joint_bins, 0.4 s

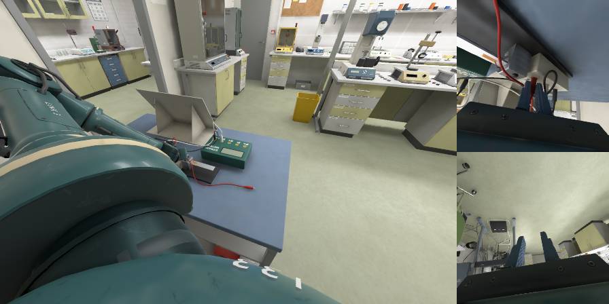R joints -25 116 28 120 -108 76 -90, 463 -417 289, 46 -41 -78, 67 75 0, 32. L joints 29 109 -78 124 15 -56 126, 277 594 78, 36 63 -69, -87 50 0, 10. Torso joints 449. Base. Head 46 40. Camera 87 59 537, 53 55 -64, 72 -69 0

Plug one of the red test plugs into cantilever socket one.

127 129 129 128 129 128 128 73 127 127 126 126 124 130 130 0 128 128 128 128 128 128
